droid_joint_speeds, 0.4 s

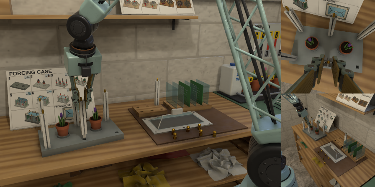R joints -4 17 115 -22 34 55, 740 -26 198, 29 -19 -94, -56 -83 0, 21. Torso joints 18. Camera 74 658 550, 47 -83 -32, -87 -49 1

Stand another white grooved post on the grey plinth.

[0.01, 0.02, 0.01, 0.03, -0.03, -0.02, 1.00, 0.000]
